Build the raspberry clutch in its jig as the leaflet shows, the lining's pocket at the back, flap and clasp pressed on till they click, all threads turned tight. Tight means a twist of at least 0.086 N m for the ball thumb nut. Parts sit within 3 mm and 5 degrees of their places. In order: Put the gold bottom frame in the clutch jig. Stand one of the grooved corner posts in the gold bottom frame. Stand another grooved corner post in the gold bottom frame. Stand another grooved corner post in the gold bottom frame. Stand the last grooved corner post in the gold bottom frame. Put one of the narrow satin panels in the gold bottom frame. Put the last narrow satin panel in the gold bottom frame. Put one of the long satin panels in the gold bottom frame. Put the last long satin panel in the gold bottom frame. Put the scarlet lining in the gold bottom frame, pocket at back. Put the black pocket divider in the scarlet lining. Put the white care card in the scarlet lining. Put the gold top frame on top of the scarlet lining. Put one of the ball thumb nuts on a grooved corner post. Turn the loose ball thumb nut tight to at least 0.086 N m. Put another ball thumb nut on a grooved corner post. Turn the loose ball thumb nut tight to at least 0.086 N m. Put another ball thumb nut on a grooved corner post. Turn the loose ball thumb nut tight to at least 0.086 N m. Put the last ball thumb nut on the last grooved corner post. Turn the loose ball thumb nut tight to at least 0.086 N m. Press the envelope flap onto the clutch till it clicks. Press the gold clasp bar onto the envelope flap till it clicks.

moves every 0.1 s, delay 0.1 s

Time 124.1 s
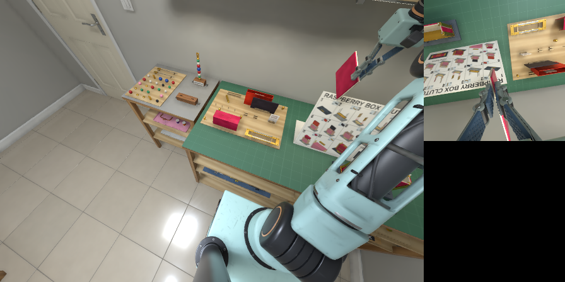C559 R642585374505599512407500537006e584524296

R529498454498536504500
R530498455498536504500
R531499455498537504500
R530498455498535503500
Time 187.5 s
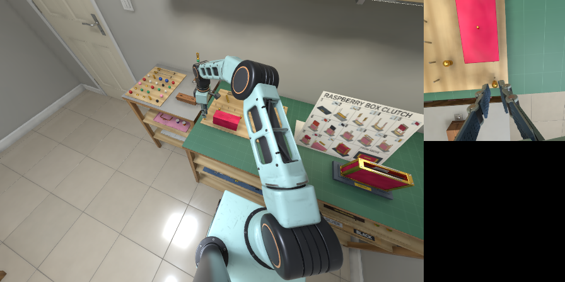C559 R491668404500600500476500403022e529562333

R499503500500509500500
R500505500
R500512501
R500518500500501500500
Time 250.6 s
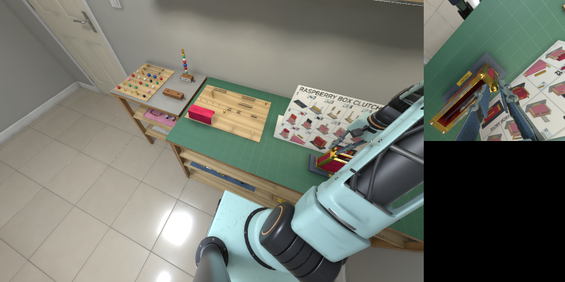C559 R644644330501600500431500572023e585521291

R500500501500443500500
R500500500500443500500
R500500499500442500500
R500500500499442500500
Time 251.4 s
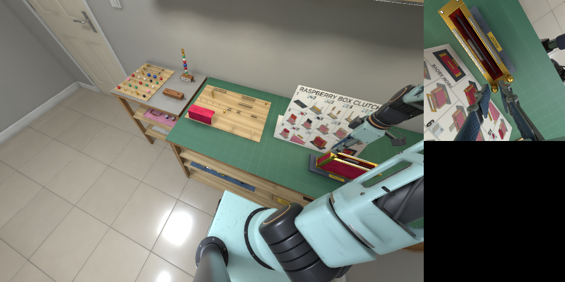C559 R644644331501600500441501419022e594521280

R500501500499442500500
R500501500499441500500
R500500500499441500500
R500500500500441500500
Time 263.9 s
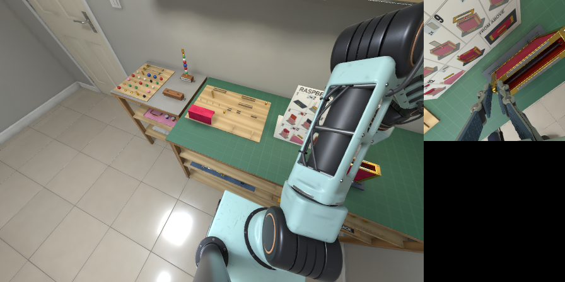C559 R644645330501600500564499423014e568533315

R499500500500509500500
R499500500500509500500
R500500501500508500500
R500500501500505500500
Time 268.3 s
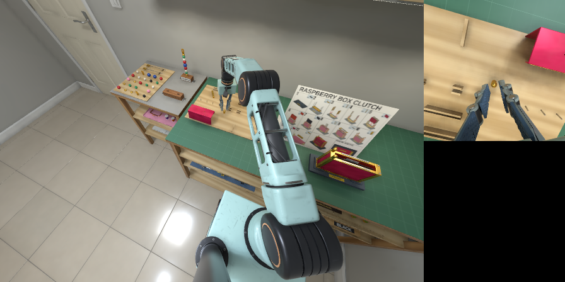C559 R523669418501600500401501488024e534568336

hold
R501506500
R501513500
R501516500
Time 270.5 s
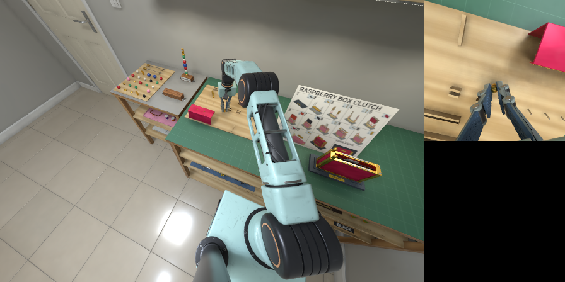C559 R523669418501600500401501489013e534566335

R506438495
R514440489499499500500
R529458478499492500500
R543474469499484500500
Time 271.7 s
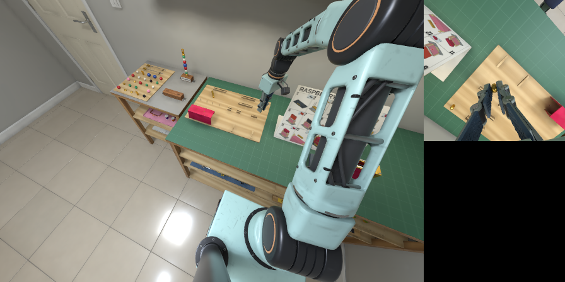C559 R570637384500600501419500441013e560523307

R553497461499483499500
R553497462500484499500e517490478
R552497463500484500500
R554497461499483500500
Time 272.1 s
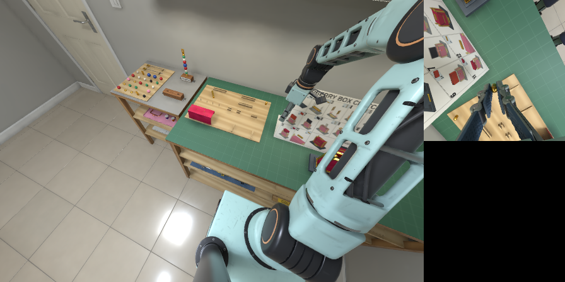C559 R593636367500600501436501423013e570517296

R553497462499483500500
R553497461499483500500
R553496462500483499500
R554496461500483499500
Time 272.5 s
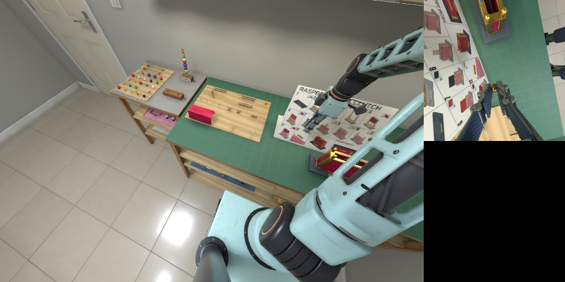C559 R619634349500600500460500408013e581516285

R554496461500483500500
R553497462500483500500
R553497462500483499500
R553497462499483499500
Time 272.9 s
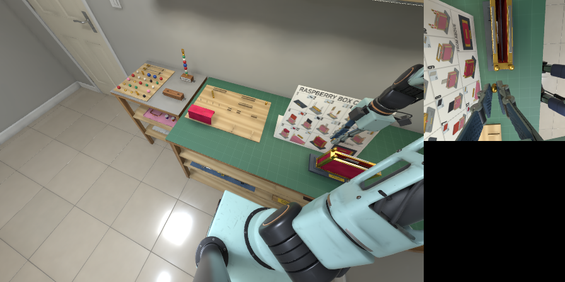C559 R640633334499600501482501402013e588517278

R553497462499483500500
R554497461500483500500
R552497462500483499500
R551498463500483499500
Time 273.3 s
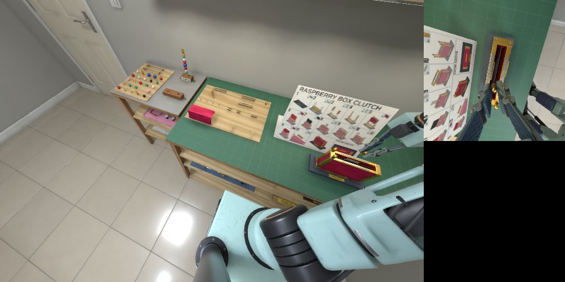C559 R663631317499600500508500400013e599522271

R542508470500487499500
R529518479500491499500
R515522490500495499500
R505520498
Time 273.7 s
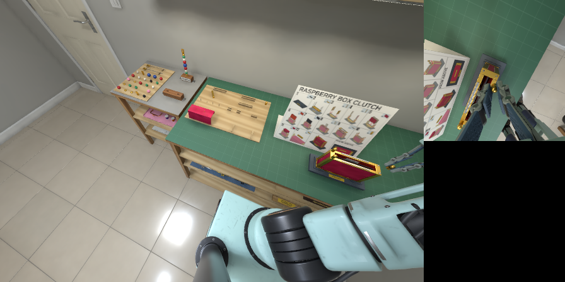C559 R681634304499600500527500404013e610530265

R500513501
hold
hold
hold
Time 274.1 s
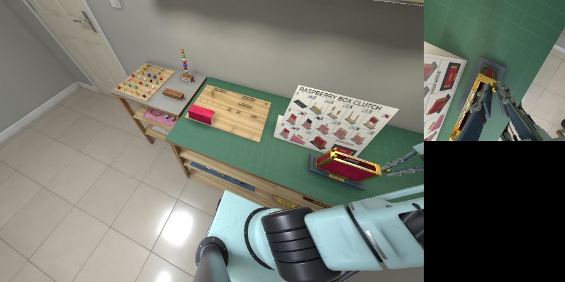C559 R682640303500600500529500404013e612532265

R500504500
R501508500
R501508500
R500505500
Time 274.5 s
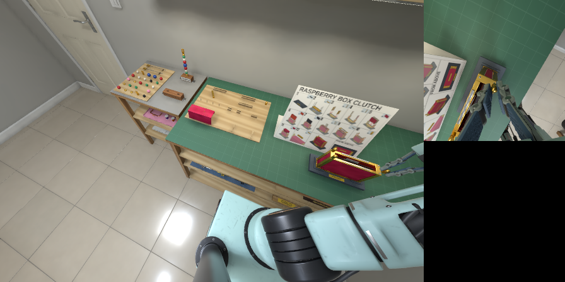C559 R682642303500600500529500404013e613533265

R500504500
R500504500
R500505500e503502496
R500504500e504503494
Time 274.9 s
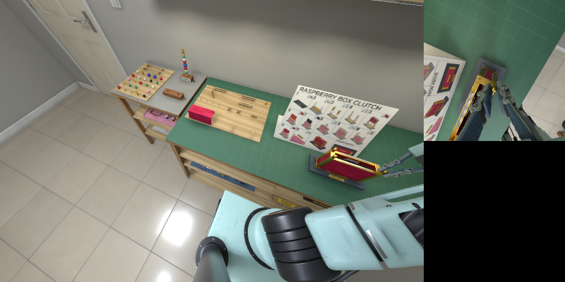C559 R682644303500600500529500404013e614534265

hold
hold
hold
R500502500500524500500
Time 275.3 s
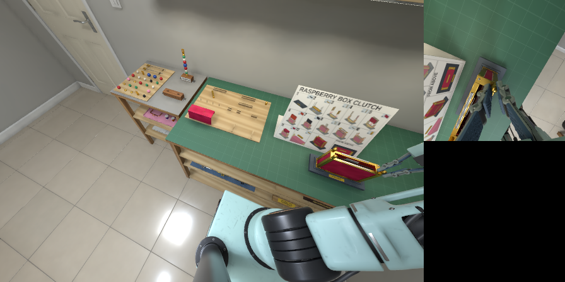C559 R683644303500600500529500404013e614534264

R500502500500547500500
R500502500500557500500
R500502500500558500500
R500502500500558500500
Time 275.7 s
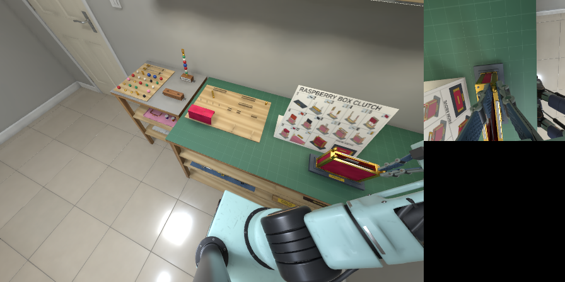C559 R683644303500600500465500406013e613533268

R500502500500558500500
R500502500500557501500
R500502501500557501500
R500502501500558500500
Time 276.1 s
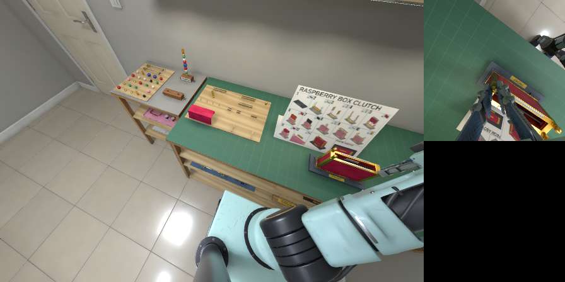C559 R683644303500600501406500465013e610533274

R500502501500558500500
R500502501500558501500
R500502501500558501500
R500502501500557501500
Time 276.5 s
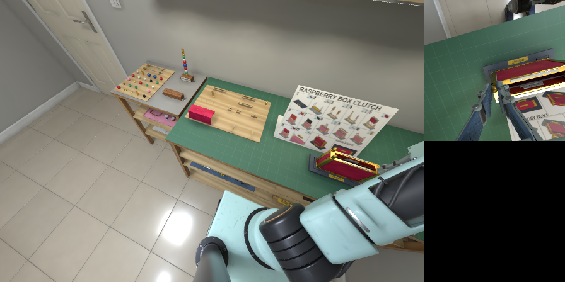C559 R683644303500600501412500548013e608533280

R500502501500559501500
R500502501500557501500
R500502501500556501500
R500502501500557501500
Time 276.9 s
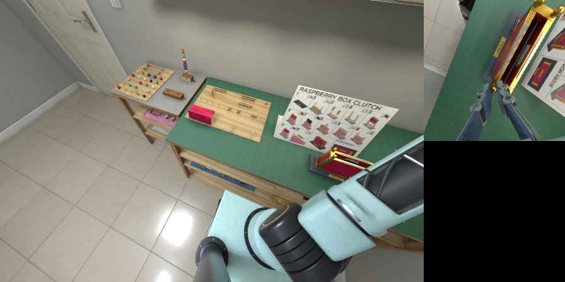C559 R683644303500600500478500598013e606535286

R500502501500559500500e494507519
R500503501500558500500
R500503501500558501500
R500503501500557501500
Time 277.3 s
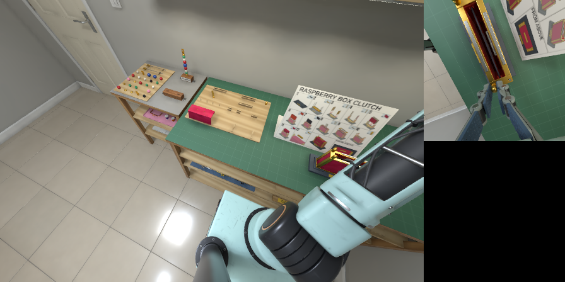C559 R683645303500600500560500580013e603537293

R500503501500557501500
R500502501500558501500
R500502501499558501500
R500502501499558501500
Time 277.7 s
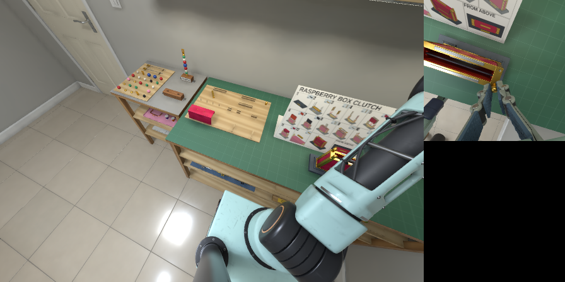C559 R683645303500600501600500507013e601540298

R500501501500557501500
R500501501500557500500e495512515
R500500501500557501500
R500500501500556501500
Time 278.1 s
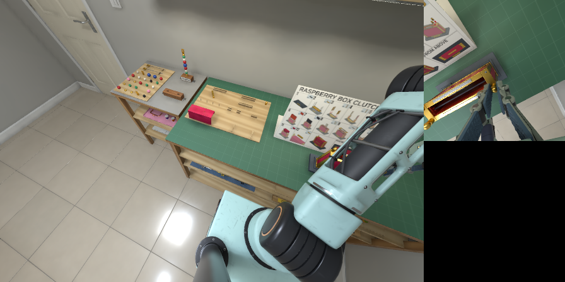C559 R683644303500600501571500429013e599544304

R500499501500553501500
R500499501500533500500
R500499501500512500500
hold
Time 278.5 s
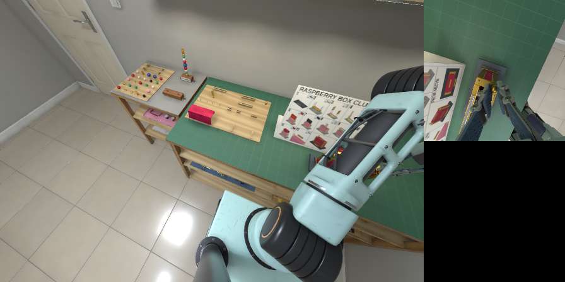C559 R683644303500600500517500401013e598548308

hold
hold
R499499500500500500510
R499499500500500500509
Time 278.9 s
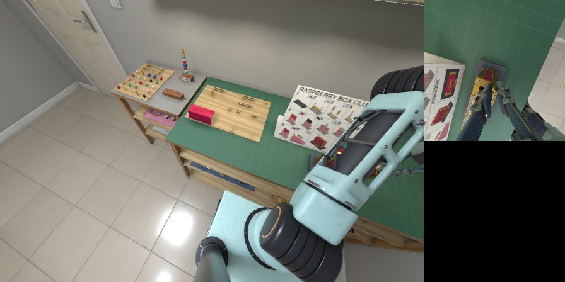C559 R683644303500600500517500401013e598548308

hold
hold
R500501500500496500500
R500501500500476500500
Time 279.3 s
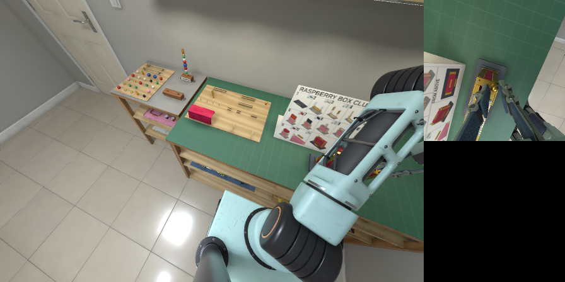C559 R682644303500600500518500402023e598548308

R500501500500454500500
R501500499500445499500e503492492
R500500499500442499500
R500500500500443500500
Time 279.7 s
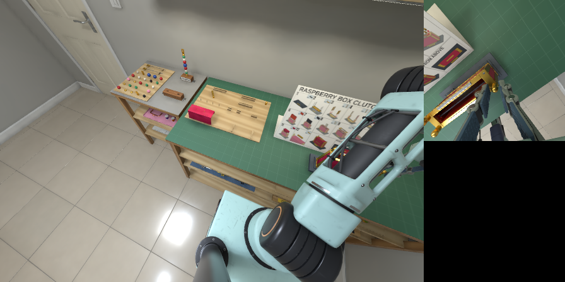C559 R682645303500600500575500434023e599545306

R500500500500441500500
R500500500500442499500
R500500500500441499500
R500500500500443500500
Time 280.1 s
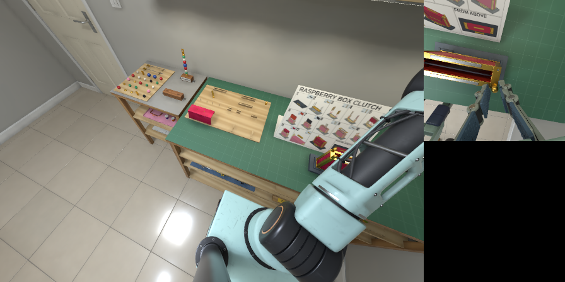C559 R682645303500600500597500526023e601540299

R500500500500442500500
R500500499500442500500
R500499499500442500500
R500499500501442500500
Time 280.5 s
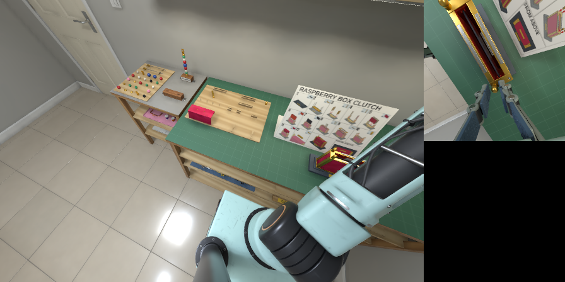C559 R682645303500600500552500585023e603537294

R500500500501441500500
R500500500500441500500
R500500500500441500500
R500500500500443499500
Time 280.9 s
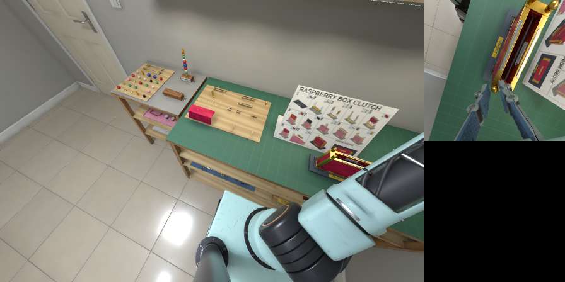C559 R682645303500600500467500594023e605535287

R500500500500442499500e504497488
R500500500500442500500
R500500500500443500500
R500500499500442500500
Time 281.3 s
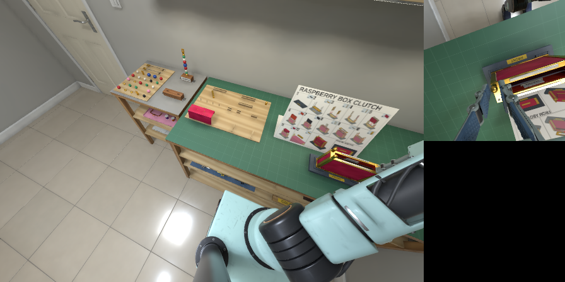C559 R682644303500600500403500525023e608533279

R500500499500442500500
R500500500500442500500
R500500500500441500500
R500500500500443500500
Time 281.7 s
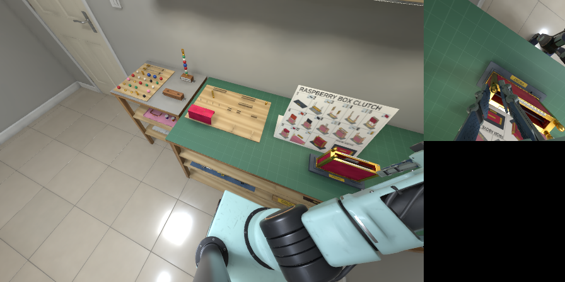C559 R682644303500600500420500441023e611533273

R500500500500443500500
R500500500500443500500
R500500499501443500500
R500501499501442500500
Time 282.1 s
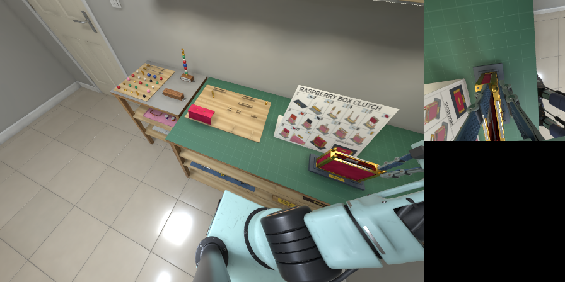C559 R682644303500600500482500402023e613533268

R500501500500447500478
R500500501500466500500e506504487
R500499500500487500500
hold
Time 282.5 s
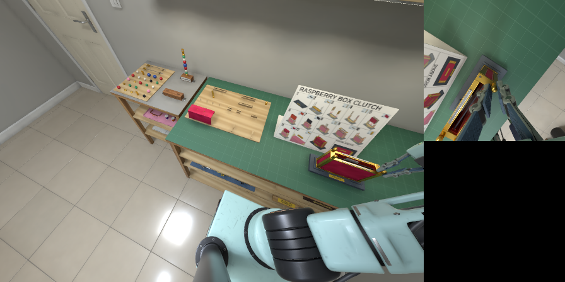C559 R682645303500600500543500410014e615535261

hold
hold
hold
hold
hold
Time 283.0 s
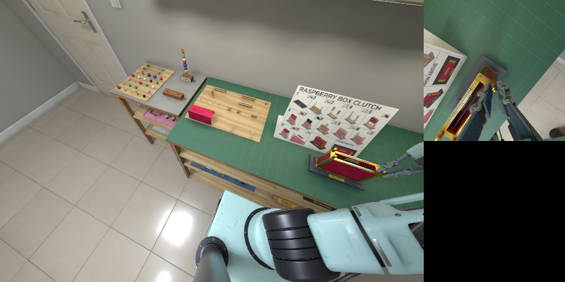C559 R682645303500600500544500410013e615535261

hold
hold
R500498500
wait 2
R500499500500524500500e501500498
R500499500500549500500
R500499500500557500500
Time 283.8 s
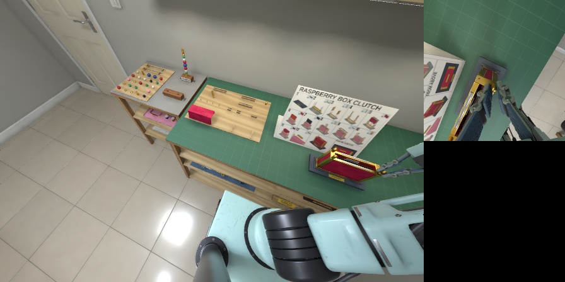C559 R682645303500600500521500402013e616535261

R500499500500559500500
R500498500500558500500
R500498500500559500500
R500498500500557500500
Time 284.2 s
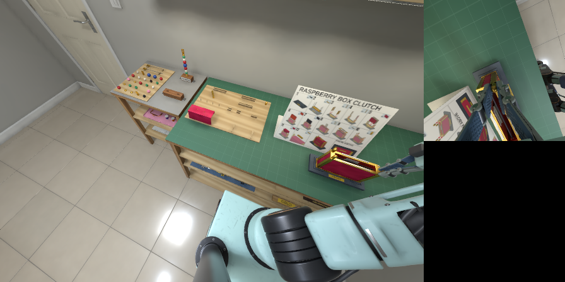C559 R682645303500600501437500422013e613534266

R500499500499557500500
R500499500499557500500
R499499500500558501500
R499499500500557501500
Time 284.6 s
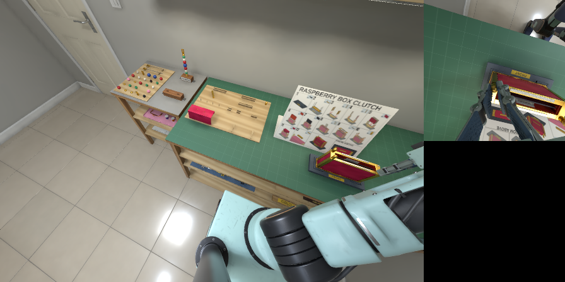C559 R682645303500600500400500497013e610533273

R499499500500559501500
R499499500500559501500
R499499500500558501500
R499499500500558501500
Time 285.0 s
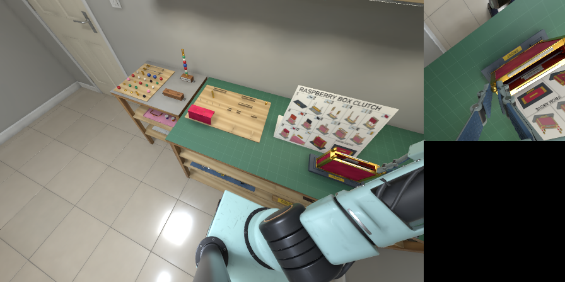C559 R682645303500600501443500582013e607533280

R499499500500558501500
R499499500500559501500
R499499500500558501500
R499499501500557501500
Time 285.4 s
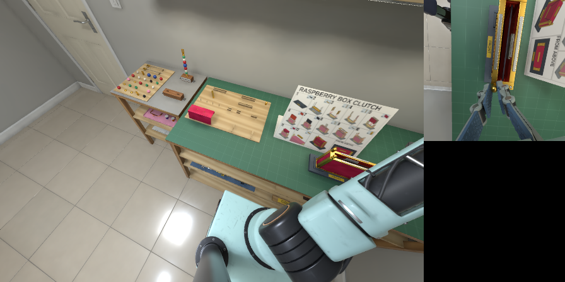C559 R682645303500600501526499597013e605535287

R499500501499559501500
R499500501499557501500
R499500500500558501500
R499500500500559500500
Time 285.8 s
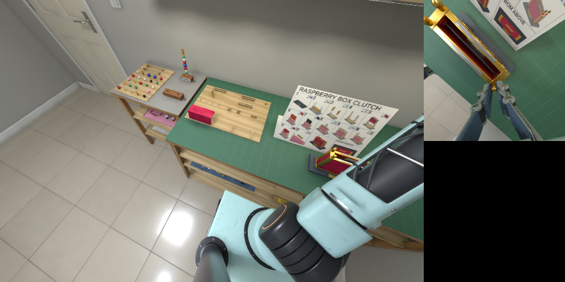C559 R682645303500600500585500552013e603537292

R499500500499559501500
R499499501499558501500
R499499501500558501500
R499499500500558501500
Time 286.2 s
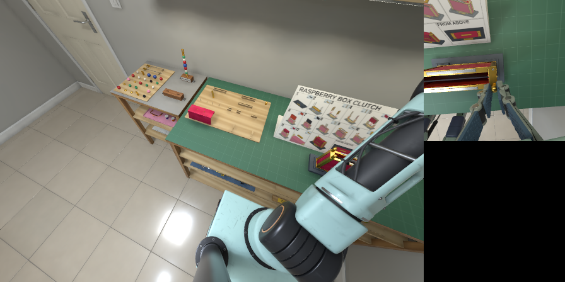C559 R682645303500600500594500467013e601540298

R499500500500558501500e495514517
R499500500500559501500
R500499501500554501500
R500499500500535501500
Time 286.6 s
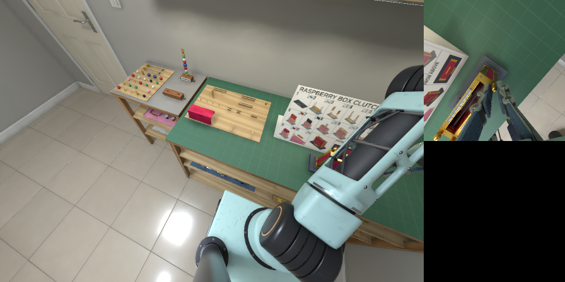C559 R682645303500600501536500407013e599544304

hold
hold
R500499500500500500500
hold
R500499500500500500510
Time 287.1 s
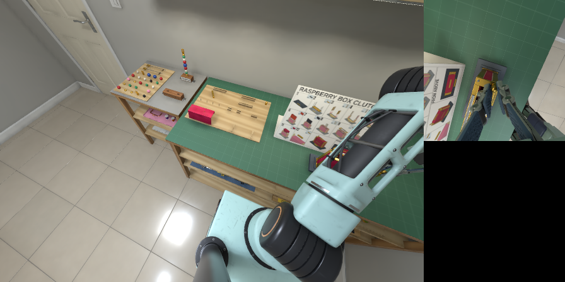C559 R682645303500600500517500401013e599546306

R500499500500500500509
hold
hold
R499501500500496500500
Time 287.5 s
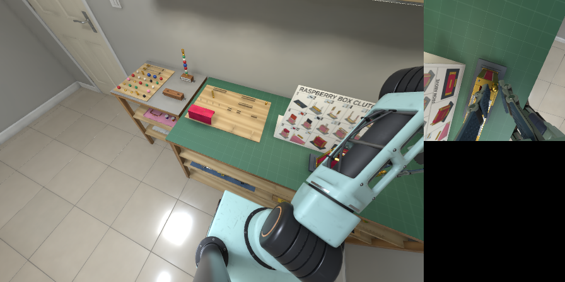C559 R683644303500600500517500401023e599546306

R499501500500476500500
R500500499500454499500
R501500499500444499500e503491490
R500500499500441500500
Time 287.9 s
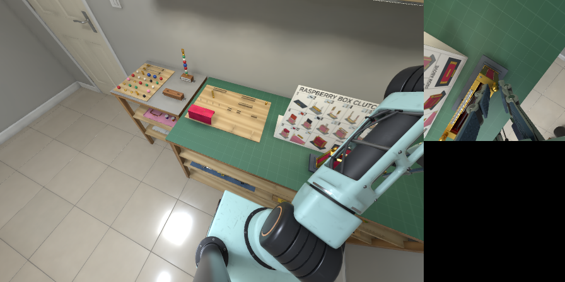C559 R682645303500600500559500419023e600543303

R500500500500441500500
R500499500501441499500
R500499500501442499500
R500500500500441499500
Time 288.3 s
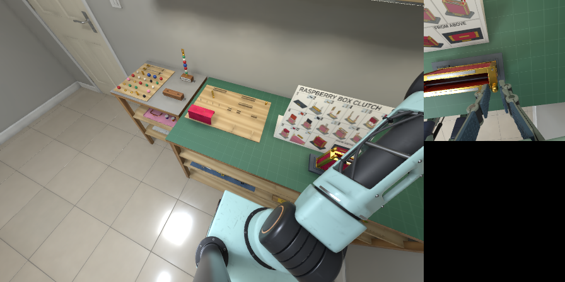C559 R682645303500600500598500482023e601540298

R500500500500443500500
R500500500500442500500
R501500500500442500500
R500500500500442500500
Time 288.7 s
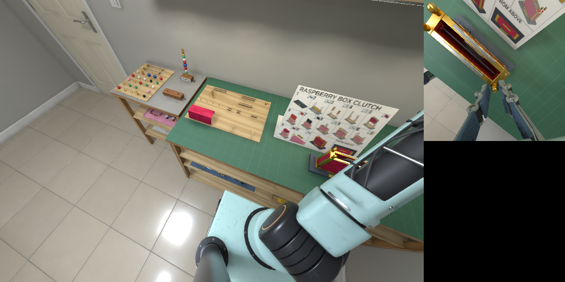C559 R682645303500600500569500572023e604536291

R500499500500442499500
R499499499500443499500
R500500500500441500500
R501500500500441500500
